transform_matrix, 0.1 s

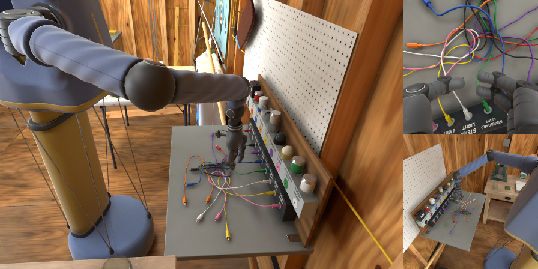R 792 -56 98, 8 0 -100, 17 98 1, 20, tips 0 -22 158, 15 20 160, -15 20 160. Base. Camera 874 -969 837, -21 81 -54, 97 26 1
matrix: -0.982 0.173 0.079 0.792 0.173 0.985 0.001 -0.056 -0.077 0.015 -0.997 0.098; gripper: 0.020; thumb: 0.000 -0.022 0.158; index: 0.015 0.020 0.160; middle: -0.015 0.020 0.160
base: 0.000 0.000 0.000

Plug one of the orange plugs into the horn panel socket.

matrix: -0.904 0.423 0.057 0.749 0.423 0.906 -0.016 -0.102 -0.059 0.009 -0.998 0.094; gripper: 0.022; thumb: 0.000 -0.023 0.159; index: 0.015 0.021 0.160; middle: -0.015 0.021 0.160
